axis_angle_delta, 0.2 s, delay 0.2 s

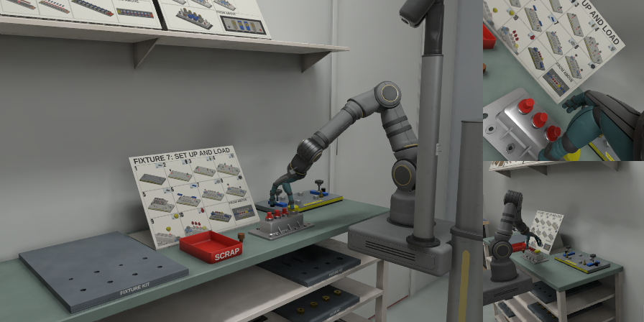R 371 278 90, 0 0 -100, 100 1 0, 76, tips 13 -5 105, 18 84 106, 4 83 105. Base. Camera -618 1314 463, 75 -65 -16, -66 -75 -1

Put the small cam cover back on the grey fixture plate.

position: -0.1 -0.1 -2.0; gripper: 7.3; thumb: 0.0 0.3 0.0; index: 0.0 -0.2 0.0; middle: 0.0 -0.3 0.0
base: 0.0 0.0 0.0
